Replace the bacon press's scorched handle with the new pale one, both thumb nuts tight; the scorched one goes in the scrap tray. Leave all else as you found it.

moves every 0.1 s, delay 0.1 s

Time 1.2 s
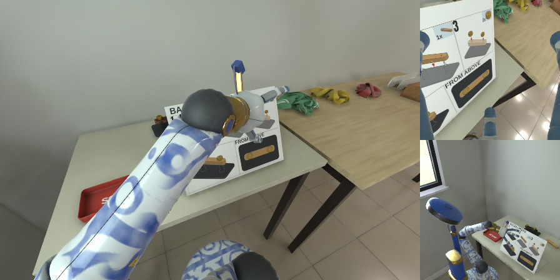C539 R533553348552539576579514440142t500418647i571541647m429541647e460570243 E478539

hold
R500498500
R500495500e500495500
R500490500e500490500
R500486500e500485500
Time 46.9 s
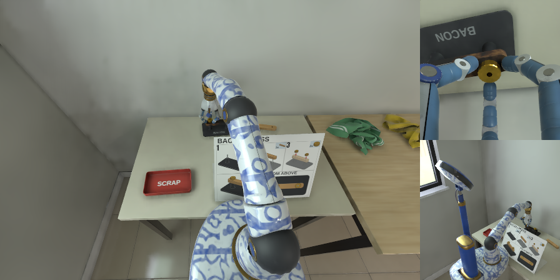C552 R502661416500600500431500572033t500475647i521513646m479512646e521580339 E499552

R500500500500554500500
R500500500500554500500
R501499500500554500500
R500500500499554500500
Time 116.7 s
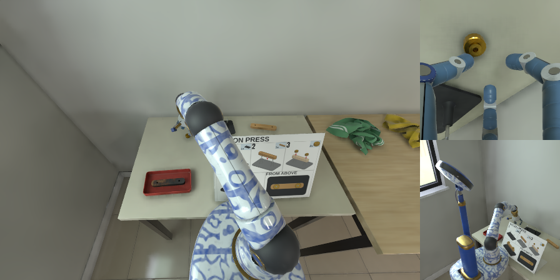C552 R472672409496597524478475594045t500469647i526515646m474515646e496574325 E499552

R497501495488548506500
R499503496489547504500
R499504497490544503500
R499505497491539501500
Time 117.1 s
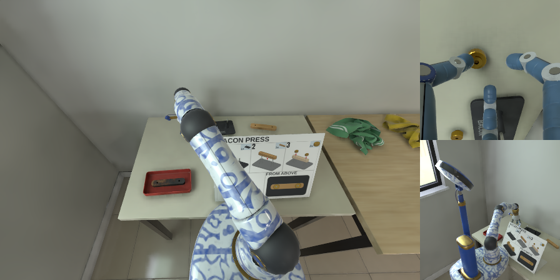C552 R471672406499600508553494584045t500469647i527515646m473515646e492584328 E499552

R500505498493530500500
R500504500496521500500
R500502500498511500500
hold
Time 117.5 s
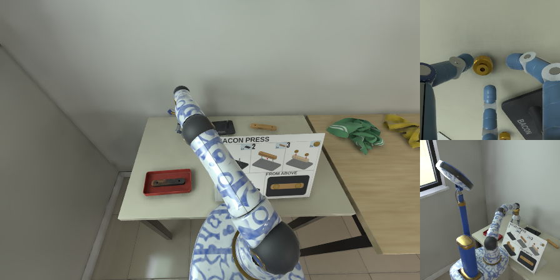C552 R470674406500600501581500559045t500469647i527515646m473515646e492590330 E499552

hold
R500503501
R499507501
R499510500
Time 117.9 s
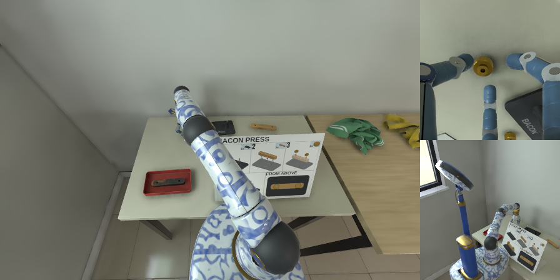C552 R470675406500600500582500557045t500469647i527515646m473515646e493591331 E499552

R500510500
R500507500
R500504500
hold
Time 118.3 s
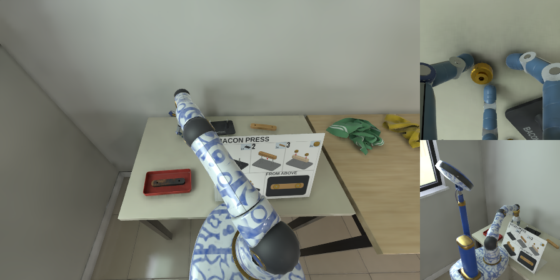C552 R470679406500600500582500557045t500469647i527515646m473515646e492593331 E499552

hold
Rt500506501i496498501m503498501
hold
Rt500507500i497498501
Rt500506499i499500500
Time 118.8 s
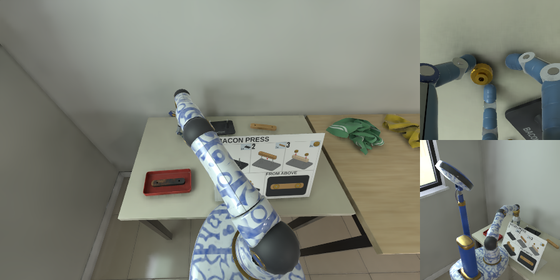C552 R470679406500600500582500557040t500474647i525514647m475515647e492593331 E499552

Ri501500501m500500501
Ri502501501m499500501
Rt500501500m498500501
hold
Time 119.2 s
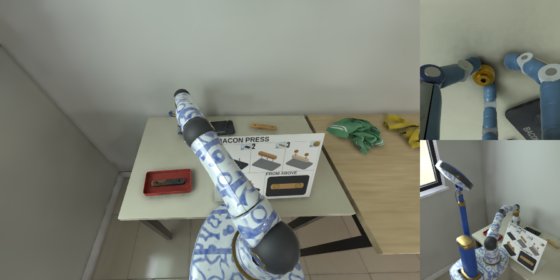C552 R470678406500600500582500557036t500479647i525514648m475514648e492593331 E499552

hold
R500501500
R500500500
hold
Ri500500501
Ri499499501m501499501
Ri498499501
Ri494496499m507497499
R500501499i496498501m508496498
Ri496498501
Ri496498501
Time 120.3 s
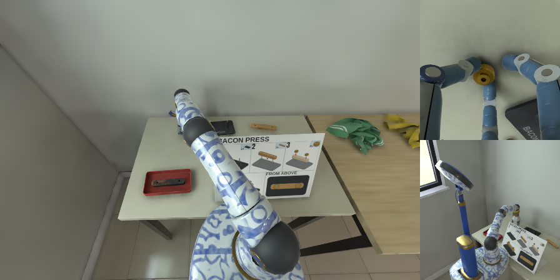C552 R470678406500600500582500557032t500479647i521512648m478513648e492593331 E499552

Rt500502499
Rt500503498
Rt500504497i497497500
hold
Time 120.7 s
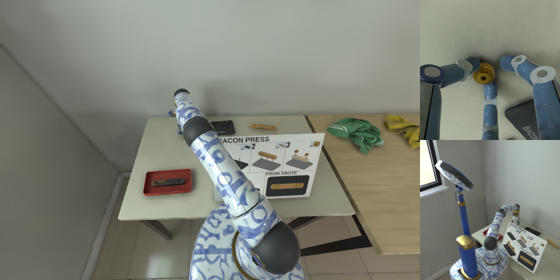C552 R470678406500600500582500557030t500478647i519512649m480513648e492592331 E499552

hold
hold
R500501499t500500501i499499500m501498500
Rt500500501i501500500m500499500
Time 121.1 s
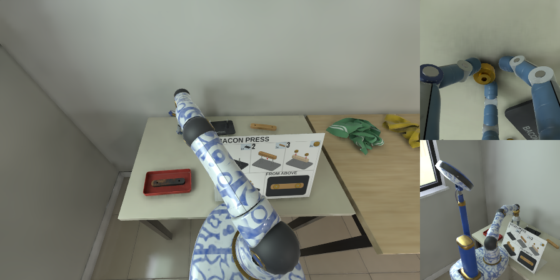C552 R470678406500600500582500557028t500479645i518511650m480513648e492592331 E499552

R501501501501500500500t500499500i501501500m499500500
R501501502502500499500t500499499i502501500m499501500
R501501502t500498499i503503500m498501499
Rt500497499i505503500m497502499
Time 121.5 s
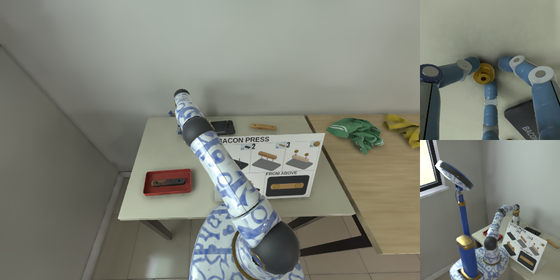C552 R470678406501600502582498557030t500477646i518510649m479514648e492592331 E499552

Rt500494500i510506499m496502499
R500501500t500496501i510506498m497501499
Rt500498501i508505498m499499500
Ri502501499m500499500
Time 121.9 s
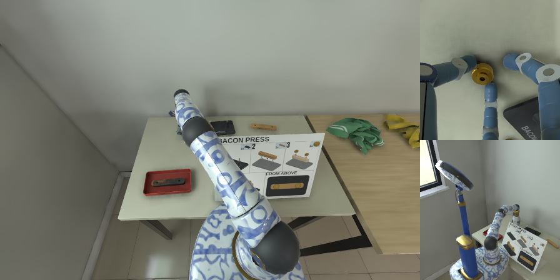C552 R470679407501600502582498557043t500472646i527515647m476516647e492592331 E499552

Ri498499500m500498500
R500499500i496498500
R500499501
Ri498499500
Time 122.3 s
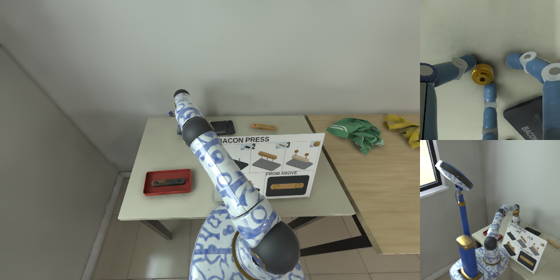C552 R470678407501600502582498557042t500472646i526515647m475514647e492592331 E499552

hold
hold
Rt500506500i497498501m505498500
hold
Rt500506500i497498501m505498500
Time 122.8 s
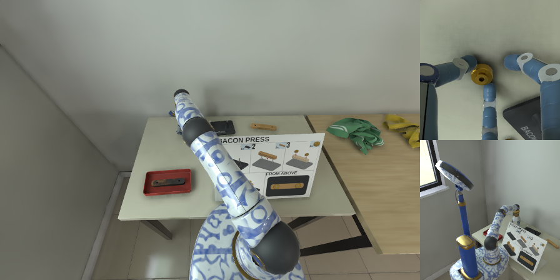C552 R470678407501600502582498557034t500476646i523513648m478513647e492592331 E499552

Ri496498501m504498500
Rt500504500m505497499
Rt500505500i496498501m505496499
Rt500506499i496498500m506495498
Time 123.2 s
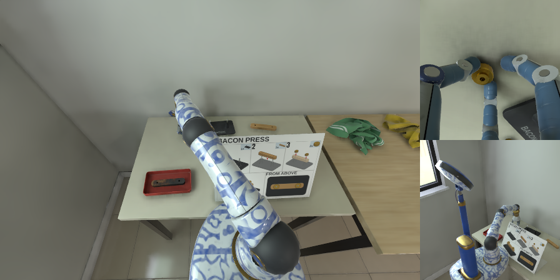C552 R470678407501600502582498557029t500478647i520511649m480513647e492592331 E499552

Rt500507498i497498500m506493497
Ri496497500m506492497
R500500500t500506497i496497500m505491497
hold
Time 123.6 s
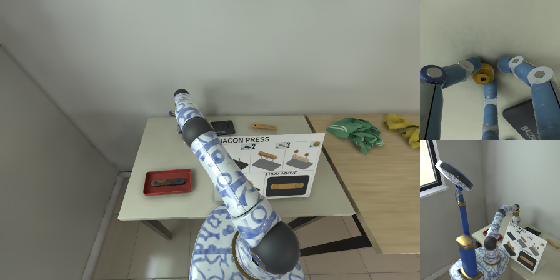C552 R470678407501600502582498557026t500479648i516509649m481513648e492592331 E499552

hold
R500498499t500500499m502498499
R500496499500500501500m503497498
R500494500501500501500m504496498
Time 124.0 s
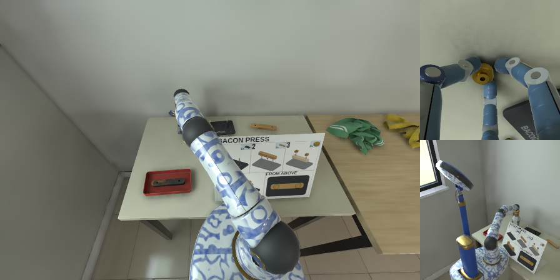C552 R470678407500600502582498557025t500477647i514507649m480512648e492591331 E499552

R501493500503500501500t500503498m504495497
R500494499506500501500t500505498m505494497
R500494498509500501500t500507498m505493497
R499495497513500501500
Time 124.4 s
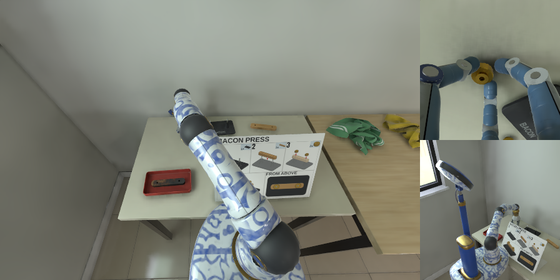C552 R470675407499599510582495556024t500477647i513507649m481511647e490584327 E499552

R500495497516500501500
R500496496518500501500
R500497496519500501500
R500498496520500501500
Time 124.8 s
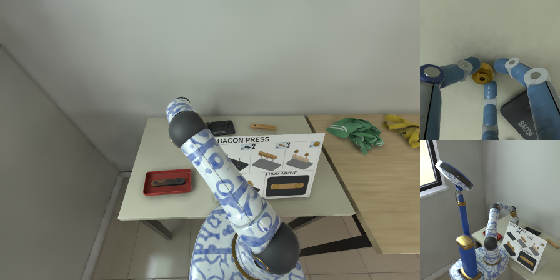C552 R470674406497594534583483554024t500478647i513507649m481512647e486573316 E499552

R500499496520500502500
R500500496520500502500
R500500496520501502500
R500500496520501501500
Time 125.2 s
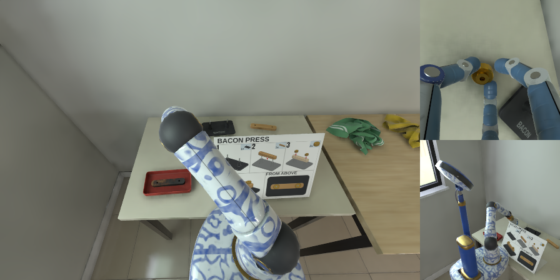C552 R470673405495580560583471547024t500478647i513507649m481512647e484567310 E499552

R501500496520500501500
R500500496520500502500
R501500496520500502500
R500501497519500502500
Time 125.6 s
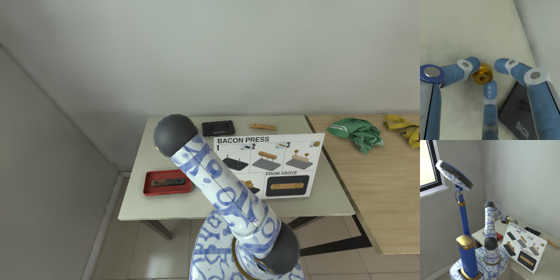C552 R471673405494562578584461538024t500478647i513507649m481512647e482568308 E499552

R500502497518500501500
R501503498518501501500
R501503498516501501500
R500502498513500501500
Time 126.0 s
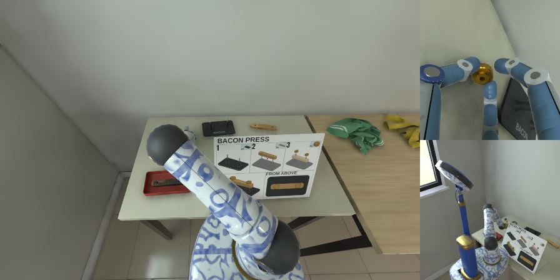C552 R471673404493541591585454527024t500478647i513507649m481512647e477575307 E499552

R501502498510500501500
R501502499507500501500
R500501500505500501500
hold
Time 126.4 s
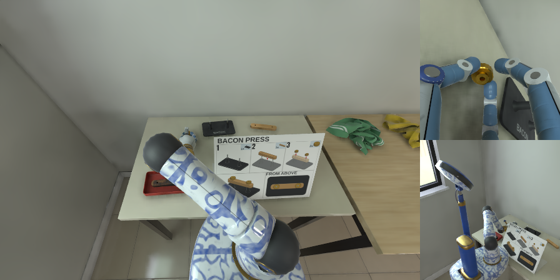C552 R471673403492528596585452521024t500478647i513507649m481512647e472583307 E499552

R500500500501500500500
hold
hold
R500500500
R500502500
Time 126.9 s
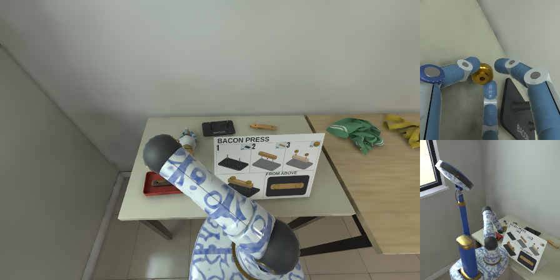C552 R471673403492527596585452520024t500478647i513507649m481512647e472584307 E499552

R500503500
R501503500
R501502499
R500502499
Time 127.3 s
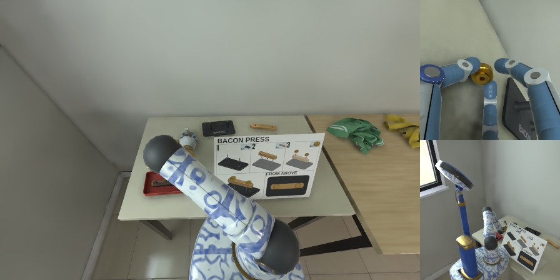C552 R471674403492527596585452520024t500478647i513507649m481512647e472585308 E499552

hold
R500501500
R500501500
R500502500
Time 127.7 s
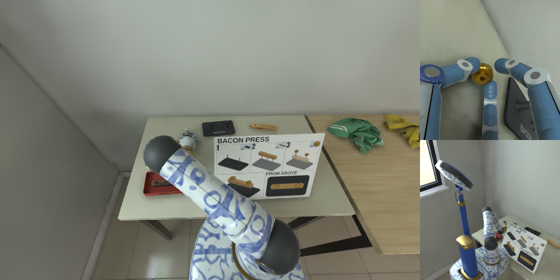C552 R471675403492527596585452520024t500478647i513507649m481512647e471585308 E499552

R500500500t500501500m501498500
Rt500502500m501497500
Rt500503499m502495499
Rt500504498m503493498
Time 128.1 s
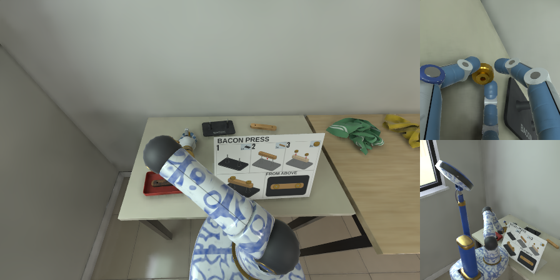C552 R471675403492527596585452520024t500478647i513507649m481513647e471585308 E499552

Rt500505498m504492497
Rt500505497m505491496
hold
R501500499
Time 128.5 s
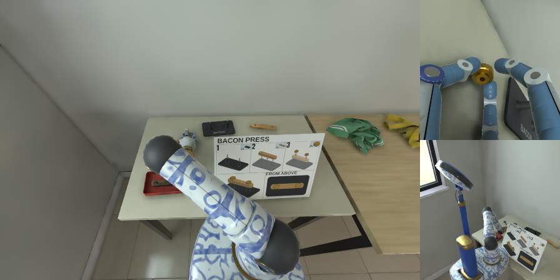C552 R471675403492527596585452520024t500478646i513507649m481511647e472585308 E499552

R501500498
R500501497
R500501496499500500500
R500500496
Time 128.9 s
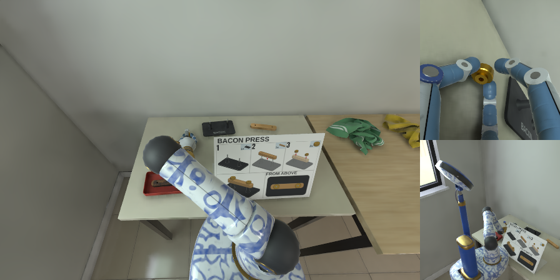C552 R471675402492527596585452520024t500478646i513507649m481511647e471585307 E499552

R500500497499500500500
R500500497499500500500
R501500496498500500500
hold
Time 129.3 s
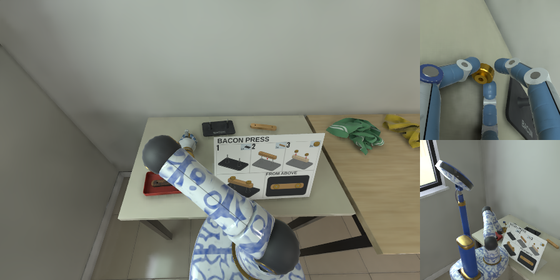C552 R471675401492529596585452521024t500478646i513507649m481511647e472584307 E499552

R501500498
R500500499499500500500
hold
hold
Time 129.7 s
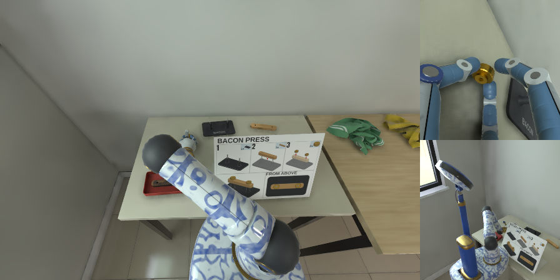C552 R471676400492530595585453522024t500478646i513507649m481511647e472583307 E499552

R500500499
R500501498499500500500
R500501498
R500501497498500499500
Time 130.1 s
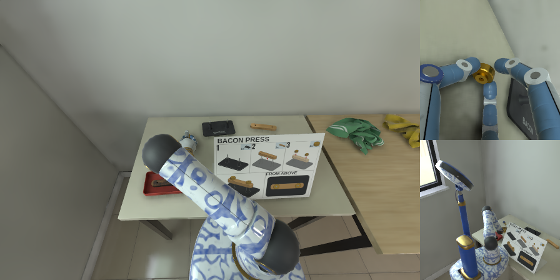C552 R471676400492531595585453522024t500478646i513507649m481511647e472583307 E499552

R501500496
R501500496498500500500
R501501497498500500500
R500501497498500500500
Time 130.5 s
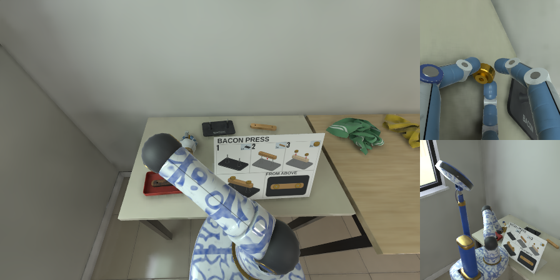C552 R471676398492533594585453523024t500478646i513507649m481511647e472581306 E499552

R500501496498500500500
R500501497498500500500
R500501498
hold
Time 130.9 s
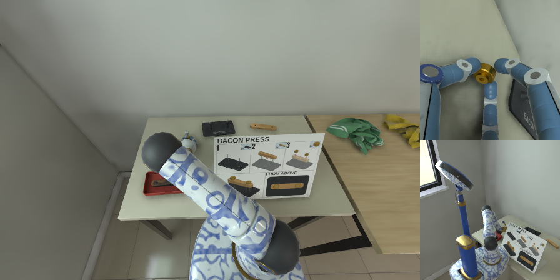C552 R471676397493535593585453524023t500478646i513507649m482512646e473580306 E499552

hold
hold
R500500500t500501500m500499500
Rt500501500m501500500
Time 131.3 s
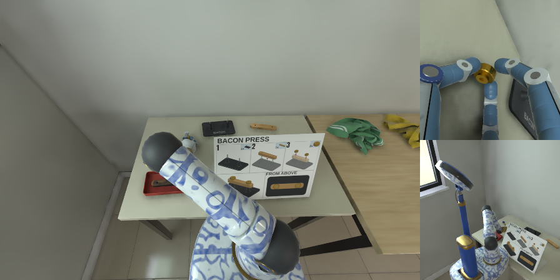C552 R471676397493535593585454524024t500478646i513507649m482512646e473580306 E499552

R500499500t500499500i501501500m499500500
R500497501499500500500t500498500i502501500m498500500
R500496501497500499500t500497500i503502500
R500495502494500499500t500497500i503502500m497501500
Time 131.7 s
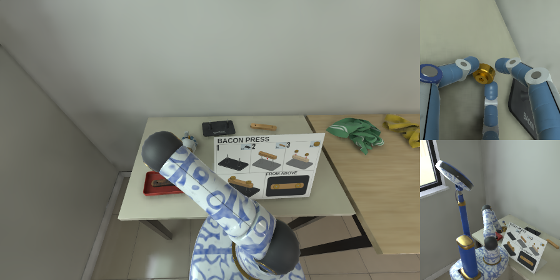C552 R471675397493537593585454525027t500476646i514508649m480513647e473579306 E499552

R500495502489500499500t500493500i509505499m494503500
R500497503485500499500t500495500i511506499
R500498503482500498500t500498500i508505499m497501500
R500498503481500498500i504503499m500499500
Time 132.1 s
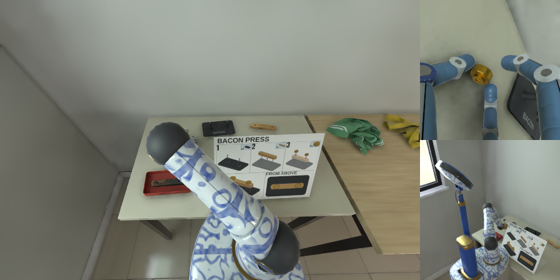C552 R471675398494555584584458534043t500470646i524514648m474516647e479570306 E499552

R500498502480500498500
R500499501479500499500
R499500499479499499500
R500500499479499498500
